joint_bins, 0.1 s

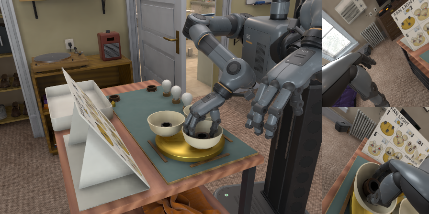R joints 105 -1 -91 92 59 -83 117, 415 285 80, 5 2 -100, 100 8 5, 44, tips 16 17 124, 26 77 125, 6 76 125, -14 43 56. L joints -24 66 64 121 74 -100 21, 352 573 276, 0 0 -100, -94 -35 1, 96, tips 17 13 122, 29 -106 123, 6 -107 125, -18 -107 121. Torso joints 580. Camera 630 1012 518, -11 -90 -41, -99 13 -3

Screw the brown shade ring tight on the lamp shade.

130 128 127 129 130 128 130 76 128 128 128 128 128 128 128 128 128 128 128 128 128 129 128 127 129 127 128 255 128 128 128 128 128 128 128 128 128 128 128 128 127
